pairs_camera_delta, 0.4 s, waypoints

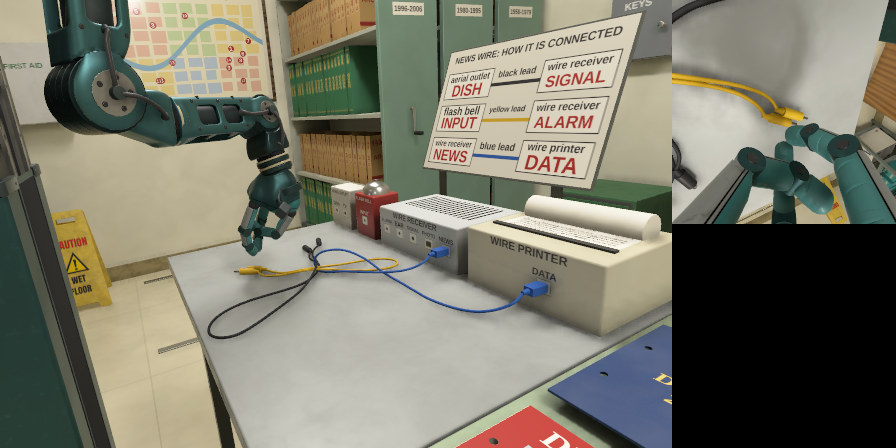R -148 46 796, -32 88 34, -92 -37 11, 17, tips 0 29 104, 9 5 152, -9 5 152. Base. Camera 298, -8 -96 -27

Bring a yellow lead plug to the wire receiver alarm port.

position x=+2 y=+24 z=+8 rotation rx=+0.3 ry=-1.1 rz=+0.0 grip=+1 thumb thumb_x=+0 thumb_y=+0 thumb_z=+2 index index_x=+0 index_y=+0 index_z=+0 middle middle_x=+0 middle_y=+0 middle_z=+0 | base forward=+0 left=+0 turn_left=+0.0
